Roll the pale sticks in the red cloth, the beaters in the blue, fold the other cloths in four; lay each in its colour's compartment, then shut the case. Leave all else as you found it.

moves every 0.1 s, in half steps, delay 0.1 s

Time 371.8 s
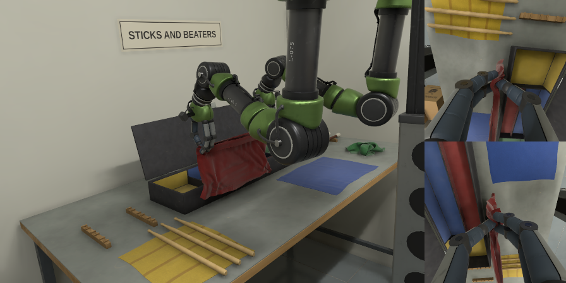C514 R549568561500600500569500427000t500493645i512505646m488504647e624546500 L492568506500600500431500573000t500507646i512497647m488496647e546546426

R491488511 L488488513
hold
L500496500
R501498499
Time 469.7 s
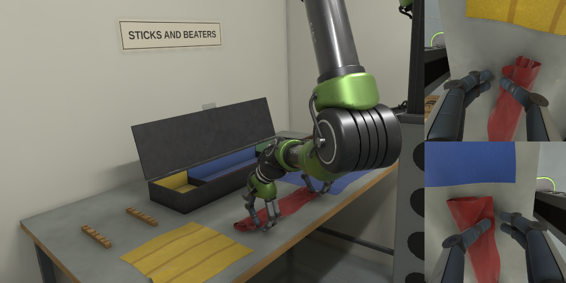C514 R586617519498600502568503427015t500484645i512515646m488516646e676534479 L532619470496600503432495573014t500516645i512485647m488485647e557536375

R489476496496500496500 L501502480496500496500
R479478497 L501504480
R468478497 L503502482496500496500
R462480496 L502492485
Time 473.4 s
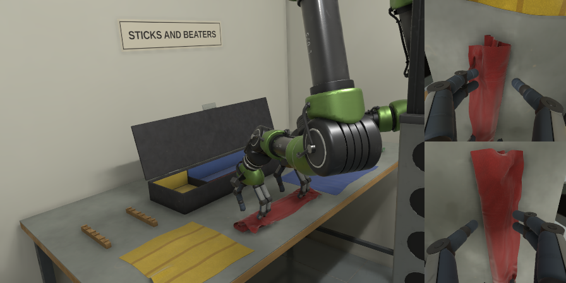C514 R564617519500600500568500427059t500461645i512538646m488538647e659543488 L526616486500600500432500573057t500538645i512463647m488463647e557542391

R500522500 L501524499
R500522500 L501522499
R500518500 L501520499
R500514500 L500514500
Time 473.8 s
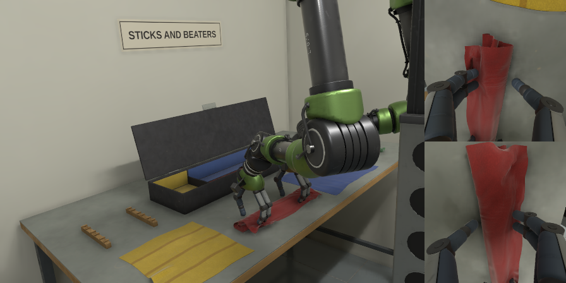C514 R564621519500600500568500427059t500461645i512538647m488538647e658543488 L526621486500600500432500573057t500538645i512463647m488463647e557543392

L500508500
L500504500
hold
hold
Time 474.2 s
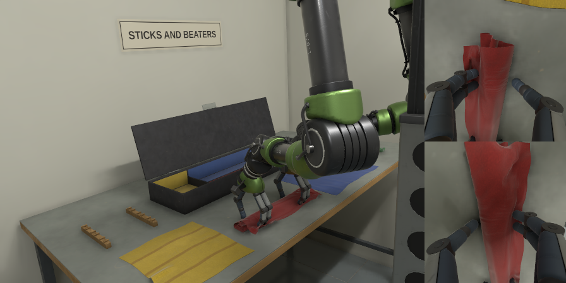C514 R564622519500600500568500427060t500461645i512538646m488538646e657543488 L527622486500600500432500573057t500538645i512463646m488463646e557543392

Rt500504500i500496500m500496500 Lt500496500i500504500m500504500
Rt500505500i500495500m500495500 Lt500495500i500505500m500505500
Rt500505500 Lt500495500
Rt500505500i500495500m500495500 Lt500495500i500505500m500505500
R503504500t500505500i500495500m500496500 Lt500495500i500505500m500505500
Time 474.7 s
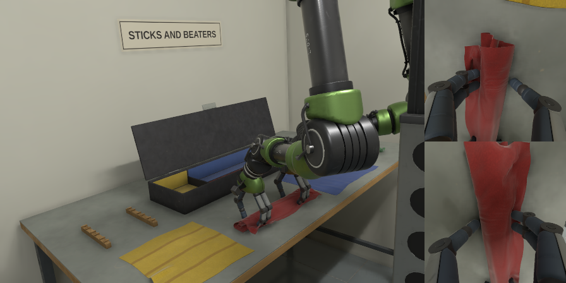C514 R564622519500600500568500427052t500465646i512534646m488534646e657543488 L527622486500600500432500573050t500533645i512467646m488467646e557543392

Rt500505500m500496501 Lt500495500
Rt500505500i500496501m500496501 Lt500495500i500504500m500504500
Rt500505500i500496501m500496501 Lt500495500i500504500m500504500
Rt500505500i500496500m500495500 Lt500495500i500504500
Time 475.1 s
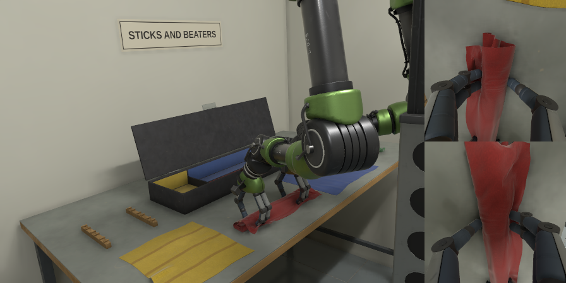C514 R564622519500600500568500427044t500470646i512530647m488531647e658543488 L526622486500600500432500573043t500529646i512470646m488469646e557543392

Rt500506500i500495500m500495500 Lt500495500i500505500m500505500
Rt500501500i500494500m500495500 Lt500499500
Ri500499500m500495500
Rm500494500 Li500505500m500501500
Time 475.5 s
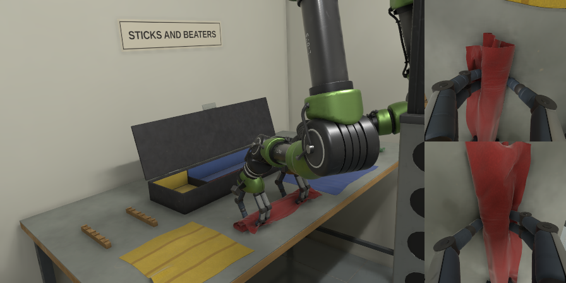C514 R564621519500600500568500427043t500470646i512530647m488530647e657543488 L527622486500600500432500573042t500529646i512470647m488470647e557543392

Lt500496499i500501500m500502500
Rt500503499i500498499m500498499 Lt500492498i500504499m500504499
Rt500507498i500496499m500495499 Lt500489497i500507498m500507498
Rt500510497i500493498m500492498 Lt500488497i500508498m500508498
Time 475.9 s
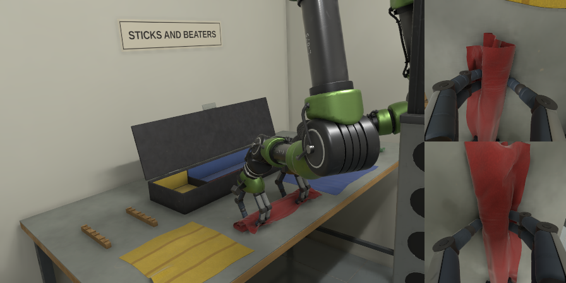C514 R564622518500600500568500427043t500469646i512530647m488529647e658543488 L527622486500600500432500573042t500529646i512471647m488470647e557543392

Rt500512497i500491498m500491498
Li500507499m500507499
Rt500506499i500494500m500494500 Lt500495499i500505500m500506500
Rt500506499m500494500 Lt500495499i500505500m500505500
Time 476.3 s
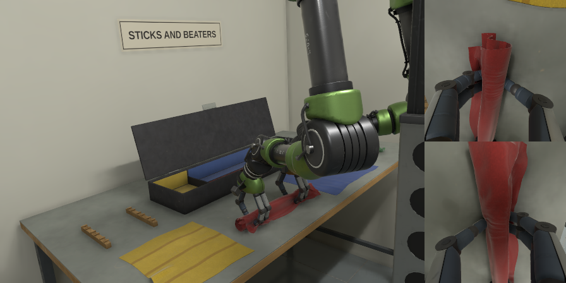C514 R564622519500600500568500427029t500478644i512525645m488523645e658543488 L526622486500600500432500573025t500519643i512477645m488477645e557543392

Li500505500m500505500
Rt500507499i500493499m500494499 Lt500496499
Rm500493499 Lt500496499i500505499m500505499
Lt500496499i500504499
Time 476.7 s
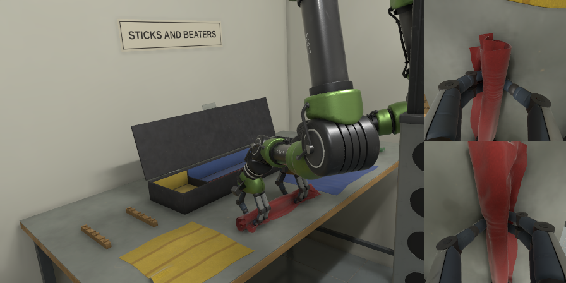C514 R564622519500600500568500427028t500478644i512524646m488522646e658543488 L527622486500600500432500573018t500516643i512481645m488480645e557543392

Rt500507498i500493499 Li500504499m500504499
Lt500496500
hold
Rt500508498i500492498m500493498
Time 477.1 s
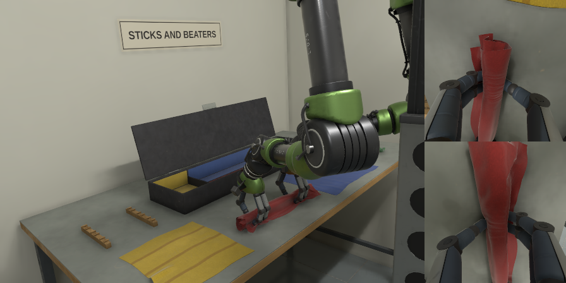C514 R564622519500600500568500427028t500478644i512524646m488522646e658543488 L527622486500600500432500573015t500514643i512482645m488482645e557543392

Lt500496499i500505500m500505500
Li500505499
Ri500494499m500494499 Lt500495498m500505499
Rt500504499i500496500m500495500 Li500506499m500506499
